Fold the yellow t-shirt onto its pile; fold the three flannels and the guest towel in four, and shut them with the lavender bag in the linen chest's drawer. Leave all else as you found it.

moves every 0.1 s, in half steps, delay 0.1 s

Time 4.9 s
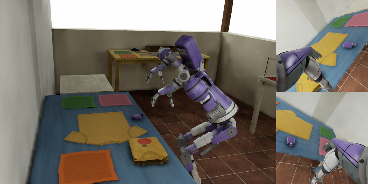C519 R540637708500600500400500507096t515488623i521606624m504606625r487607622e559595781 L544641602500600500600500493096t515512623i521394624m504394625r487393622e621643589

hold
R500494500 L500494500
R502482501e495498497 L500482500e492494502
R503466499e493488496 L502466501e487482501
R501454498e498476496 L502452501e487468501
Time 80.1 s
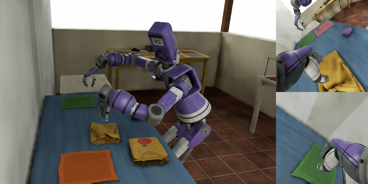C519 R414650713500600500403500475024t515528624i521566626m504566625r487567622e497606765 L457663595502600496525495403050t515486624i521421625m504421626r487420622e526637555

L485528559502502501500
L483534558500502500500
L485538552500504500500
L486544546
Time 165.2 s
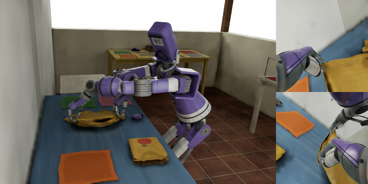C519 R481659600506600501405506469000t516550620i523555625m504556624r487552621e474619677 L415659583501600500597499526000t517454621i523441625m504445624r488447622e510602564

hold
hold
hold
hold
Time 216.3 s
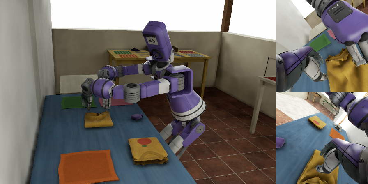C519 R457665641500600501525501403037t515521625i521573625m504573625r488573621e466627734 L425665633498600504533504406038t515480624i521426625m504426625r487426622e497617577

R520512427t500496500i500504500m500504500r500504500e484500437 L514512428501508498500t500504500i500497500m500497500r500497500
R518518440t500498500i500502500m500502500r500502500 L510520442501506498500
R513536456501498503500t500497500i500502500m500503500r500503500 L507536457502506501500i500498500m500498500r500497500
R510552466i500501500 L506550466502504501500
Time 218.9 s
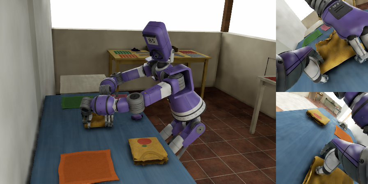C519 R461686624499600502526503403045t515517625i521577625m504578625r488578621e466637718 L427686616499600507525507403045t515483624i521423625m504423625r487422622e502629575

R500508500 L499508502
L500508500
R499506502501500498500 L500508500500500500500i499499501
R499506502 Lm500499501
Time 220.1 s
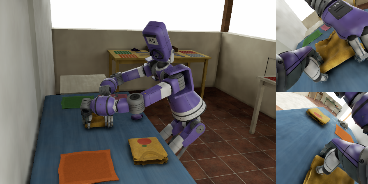C519 R460687625498600503525504403041t515519624i521574625m504575625r488574621e466637718 L427687617498600508525508404039t515480624i521427626m504426625r487427622e502630576

Rt500504500i500497500m500496500r500497500 L499510502t500501500i500501500m500501500r500502500
R498506503i500496500m500495500r500497500 L499508502t500494499i500506499m500502500r500504500
R499506502t500502501r500499500 L499508502t501486496i499511498m500505499r500503500
R498508503i500496500m500495500r500497500 L501510503t502474492i499516496m500507498
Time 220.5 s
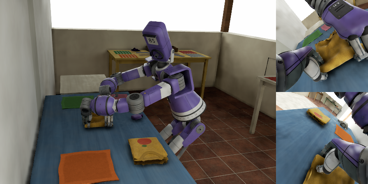C519 R460687625498600503526503403032t515522624i521569625m504570625r488569621e466637719 L427687618498600508525508404025t516471623i521432625m504430624r487432622e501630577

R499508504t500503500 Lt502478492i499515496m500507498r500503500
R499508504t500504500i500496500m500496500r500496500 L500508500t501486495i500512497m500506499r500504500
R499508504t500504500 L500510500i500512497m500505500r500504500
R498508503i500496500m500496500r500496500 L499510502t501490497i500512497m500505500r500503500
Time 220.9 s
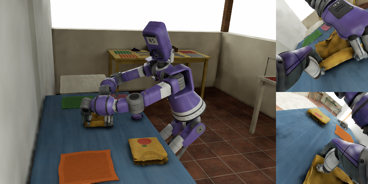C519 R460687626498600503526503403025t515526624i521565625m504566625r488566621e466637719 L427687619498600507525508404006t516458619i521438624m504436623r487437622e501630577

R498508503t500504500 Lt501488496i500513496m500506499r500503500
R499508504t500504500i500495500m500496500r500496500 L500510500i499513496r500503500
R498508506t500505500m500497500 L500510500t502487495i499514496m500506499r500503500
Rt500505500i500495500m500495500r500496500 L501510503t502486495r500503500
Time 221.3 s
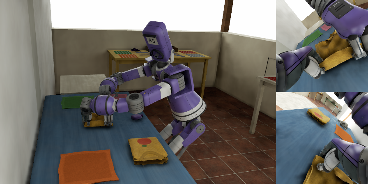C519 R460687627498600503526503403020t515528624i521563626m504562625r488562622e467637720 L427687619498600507525507404005t516458620i520439624m504438624r487440622e501630577

R498508503t500505500 L501510503t502485494i500515495m500507498
R498508506t500504500i500494499m500495500r500496500 L501510503r500502500
Rt501513496i499491497m500496498r500494500 L499510504t502484494i500515495m501507498r500502500
R498510506t502524492i499485495m500493497r500494500 Lt502484493i499515495
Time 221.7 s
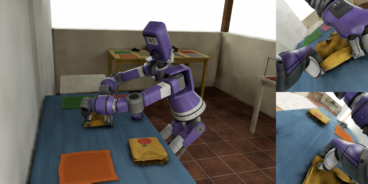C519 R460686627499600503526503403012t515531625i521558625m504558625r488557622e467637721 L426687620498600507525507404004t516459621i521440625m504439624r487443622e500630578

R498508506t503530488i499483493m500492496r500495500 L499510504t502483493
Ri499485494 Li499516494m500507497r500501500
L501508503t502482492r500501500
Li499516494m500507497
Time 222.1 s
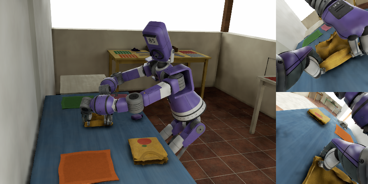C519 R460687628499600503526503403004t515537623i521556625m504556624r487553622e467638721 L426687620498600507525507404004t517459621i522441625m504440625r487444622e500630578

R498508503t503524490i499484494m501493498r500498500 Lr500501500
L500510500
Rt503524490i499483493m501492497 Lm500508497
Rt503525490i499482493r500497499 Lt502481492
Rt503525489m500492496
Lr500501500
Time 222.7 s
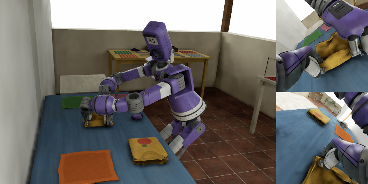C519 R459687628499600502526503403003t516537624i524555626m504556625r487552622e467638721 L426687620498600507525507404004t517459621i521441625m504440625r487445622e500630578

Rt502526488m500491496r501497499
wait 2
R501506503 L500508500
R499496504 L501498503
R498484506 L499486504498500499500
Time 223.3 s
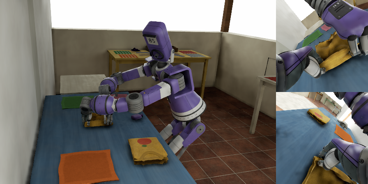C519 R460686628499600503526503403003t516537624i525555626m503555625r488551622e467637722 L426686621499600507525507404004t517459621i521441625m504440625r487446622e500630578

R497472508498500499500t502527488 L498474506496500499500i499517494
R498464511497500498500 L497462508496500499500
R498460513497500498500m501491496 L498456511496500499500t501481492
R496456514 L497454512496500499500t501480491i498517493m500508497r500501500
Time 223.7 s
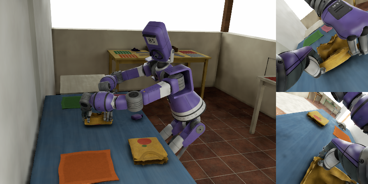C519 R459680630500600501526501403003t516537624i525555626m503556625r488550622e466636723 L426681622499600504525505403003t517459622i522441626m504440625r487446622e500628577

R496456514i495483492 L496456514
R496456517 L496456517497498498500i498518493
R496454521i496482492 L497456519t501479491i498518493m501508497e492468504
R496456524r500498500 L497456522497498501500
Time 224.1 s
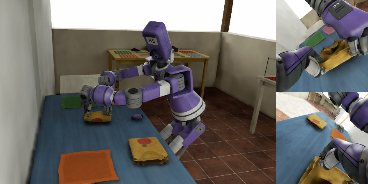C519 R458670634500600501525501403003t514538623i520556626m503555625r488550622e465631727 L425670625500600502526501404003t517459622i523441626m504441625r487447622e498621578

R497460522 L497460522497498501500m501509497r500501500
R496466521 L497466522498496499500i498519492m500509496
R496474517 L496474517t501478490r500501500
R498482513e499484512 L497482512m500509496
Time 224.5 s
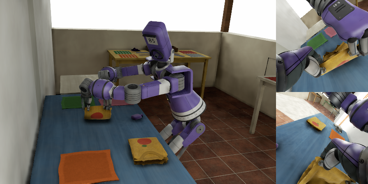C519 R457662638500600501526501403003t514538623i518556626m503555625r487549622e465627731 L425663630500600500528500404003t517459622i523441626m504441626r487447622e496616579

R500492507 L498492506
hold
R500500500
hold
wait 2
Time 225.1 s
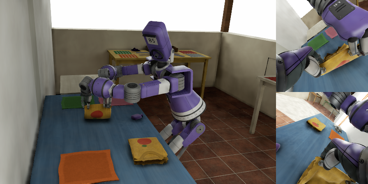C519 R457661639500600501526501403003t514538623i518556626m503555625r487549622e465626732 L424662631500600500529500404003t517459622i523441626m504441626r487448622e496616580

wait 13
R498492506 L500490507
R497482515 L500480514498500499500
R497468522498500499500 L497468522
R497460527 L497460527
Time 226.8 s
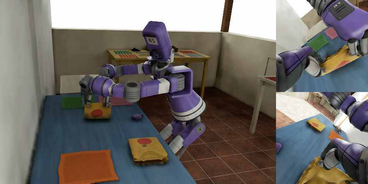C519 R457657642500600500526500403003t514538623i518556626m503555625r487549622e466624734 L424658633500600500528499404003t517459622i523441626m504441626r487448622e495614581

R497452527 L498452528
R498446525 L499444526
R501446517 L501444520
R501442513 L501442513500498500500e498464506
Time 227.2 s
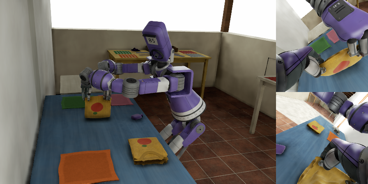C519 R457647647500600500526500403003t514538623i518556626m503555625r487549622e466620737 L424647638500600500529499404003t517459622i523441626m504441626r487448622e493608584

R503444507 L503444507
R504442501e494466494 L504442501
R506442494e493464488 L506440494
R507442490e494466487 L507442490
